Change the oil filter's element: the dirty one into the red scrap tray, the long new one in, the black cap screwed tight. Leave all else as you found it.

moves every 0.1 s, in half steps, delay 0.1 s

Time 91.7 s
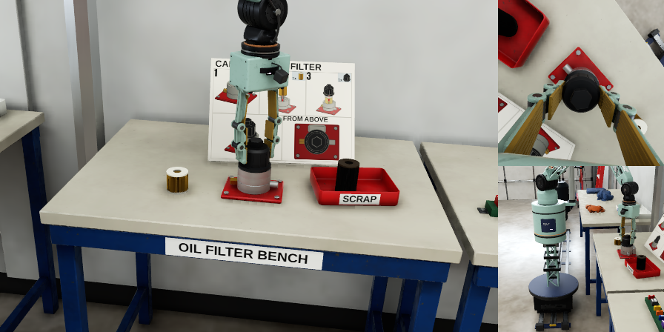C523 R506627567500600500416500445067e447451520

hold
hold
R500502500500520500500
R500502500500554500500
R500502500500576500500
R500502500500582500500
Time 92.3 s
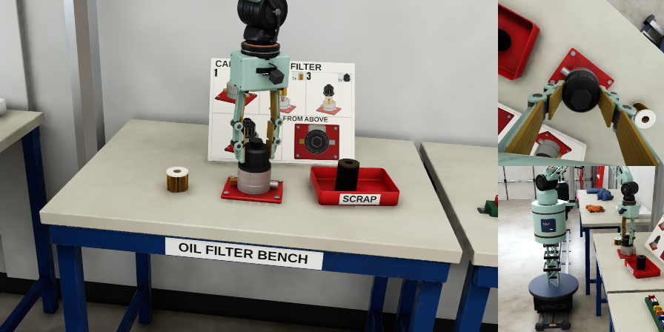C523 R506627567500600500403500475067e447451520

R500502500500582500500
R500502500500582500500
R500502500500582500500
R500502500500582500500
R500502500500582500500
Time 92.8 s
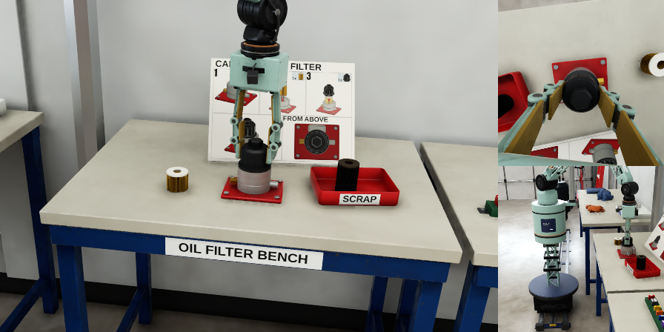C523 R506627567500600500413500548067e446451520

R500502500500582500500
R500502500500580500500
R500502500500580500500
R500502498500582500500
R500502498500582500500
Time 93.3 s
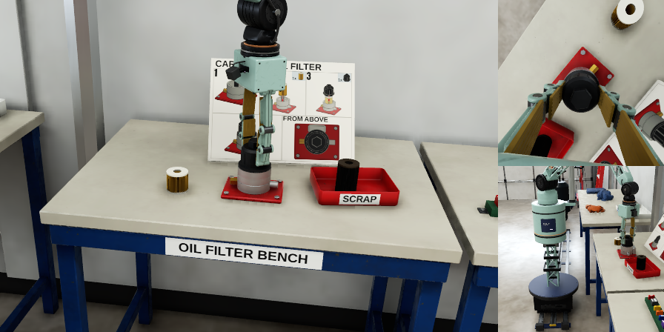C523 R506627567500600500469500595067e447451520

R500502498500582500500
R500502500500582500500
R500502500500582500500
R500502498500582500500
R500502498500582500500
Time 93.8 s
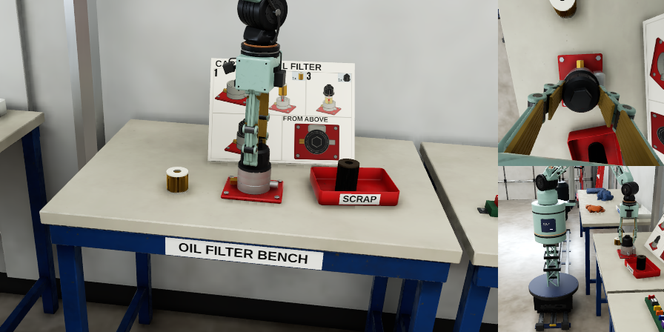C523 R506627567500600500543500590067e447451520

R500502498500582500500
R500502498500582500500
R500502498500582500500
R500502498500582500500
R500502498500580500500
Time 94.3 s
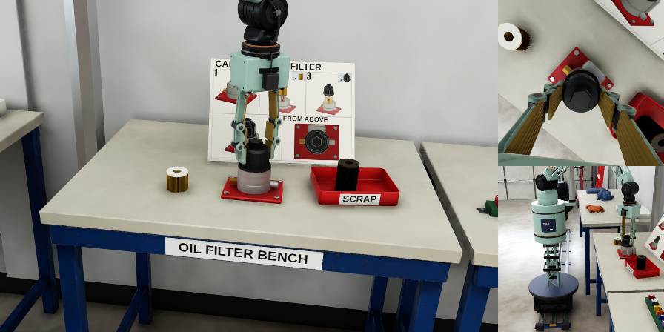C523 R506627567500600500593500536067e447452520

R500502498500580500500
R500502498500578500500
R500502498500568500500
R500502498500556500500
R500502498500546500500
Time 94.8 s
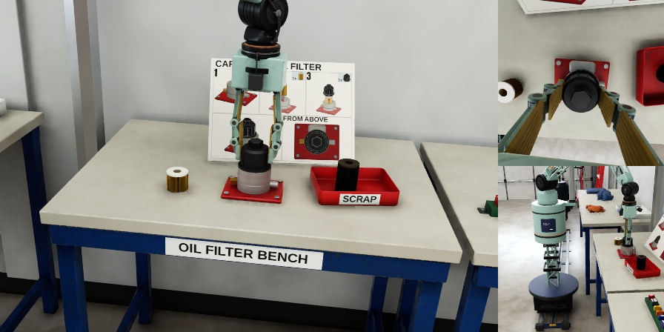C523 R506627567500600500596500473067e447452520

R500502498500536500500
R500502498500528500500
R500502498500522500500
R500502500500520500500
R500502500500518500500
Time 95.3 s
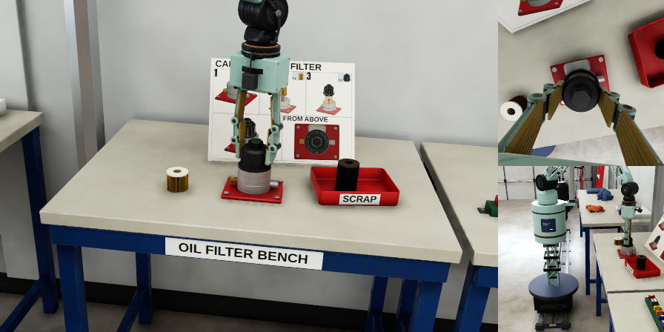C523 R506627566500600500588500453068e447452520

hold
hold
R500500500500500500500
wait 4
R500500500500500500524
hold
hold
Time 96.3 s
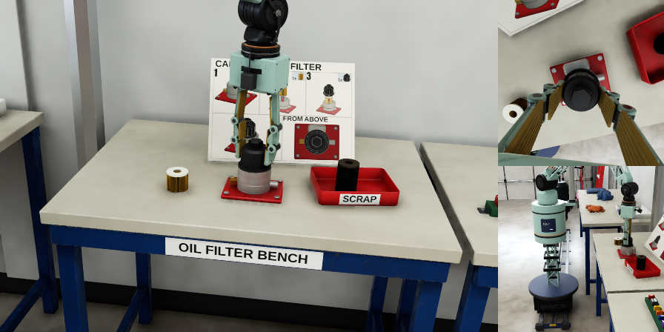C523 R505627566499600500587500451069e447452520

hold
hold
hold
R500488502500504500500
R500466502500508498500
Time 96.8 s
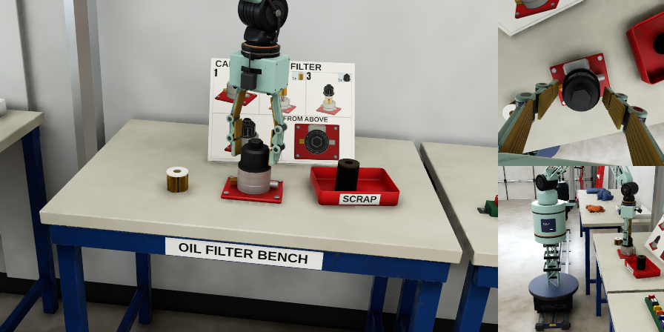C523 R505627566499600500587500450092e447451520

R500438502
R500416500
R495404495
R482402486
R471412476
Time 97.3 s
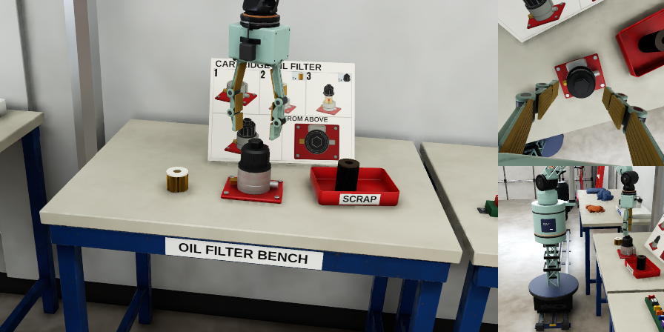C523 R504606565501600500586499448092e438437513

R464426472
R464446472
R469462475
R479476483
hold
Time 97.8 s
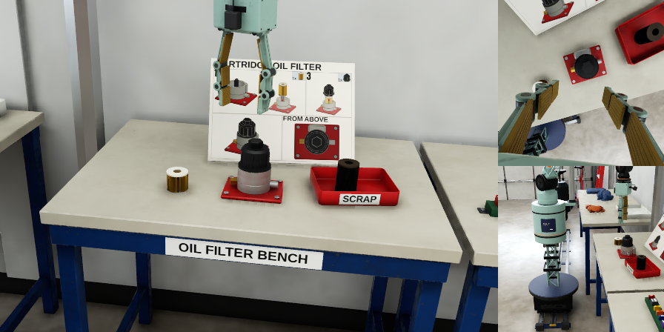C523 R496592559501600501586499448092e428426505

hold
hold
hold
hold
hold
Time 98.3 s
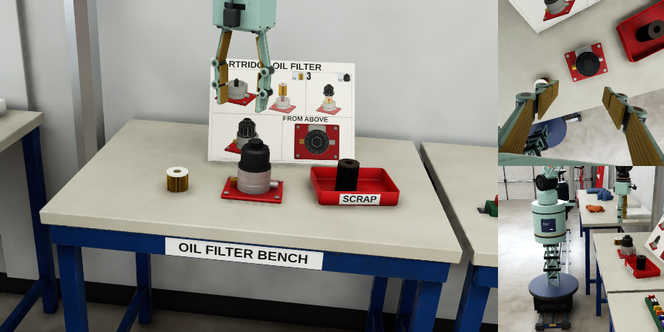C523 R496592559500600500586500448092e428426506

hold
hold
hold
hold
hold
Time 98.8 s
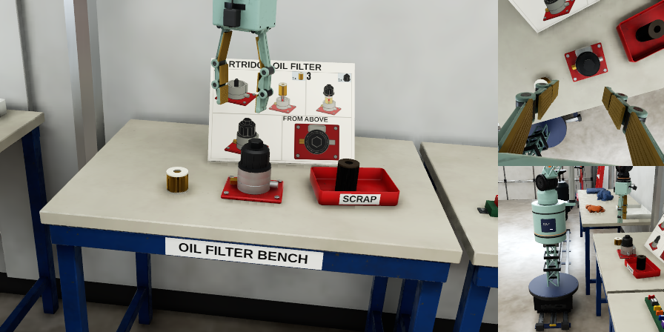C523 R496592559500600500586500448092e428426506

hold
hold
hold
hold
hold
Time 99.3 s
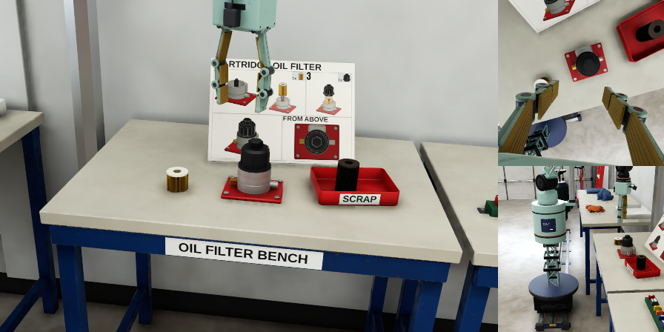C523 R496592559500600500586500448092e428426506

done
